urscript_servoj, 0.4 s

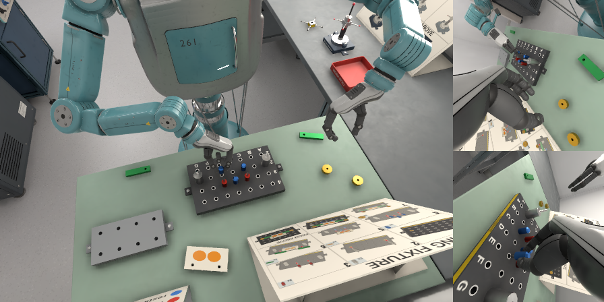R joints 46 33 -64 119 34 -62 -15, 432 -37 62, 42 -7 -91, 17 99 0, 3, tips 15 34 124, 16 59 125, 7 44 63. L joints 54 69 -47 109 98 -66 -78, 470 297 161, 42 6 -91, 15 98 13, 38, tips 15 -20 125, 23 -74 125, 6 -73 125. Torso joints 306. Base. Camera 759 -77 719, -50 9 -86, 25 97 -4
servoj([0.7946, 0.5756, -1.1253, 2.0834, 0.5865, -1.0824, -0.2594]) # right
rq_move(247) # right
set_thumb([0.015, 0.034, 0.124]) # right
set_index([0.016, 0.059, 0.125]) # right
set_middle([0.007, 0.044, 0.063]) # right
servoj([0.9452, 1.2067, -0.8141, 1.9020, 1.7063, -1.1503, -1.3601]) # left
rq_move(153) # left
set_thumb([0.015, -0.020, 0.125]) # left
set_index([0.023, -0.074, 0.125]) # left
set_middle([0.006, -0.073, 0.125]) # left
set_torso([0.306])
set_base([0.000, 0.000, 0.0000])

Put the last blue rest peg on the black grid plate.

servoj([0.7889, 0.5760, -1.1273, 2.0733, 0.5833, -1.0699, -0.2645]) # right
rq_move(255) # right
set_thumb([0.016, 0.043, 0.121]) # right
set_index([0.017, 0.050, 0.122]) # right
set_middle([0.006, -0.074, 0.125]) # left
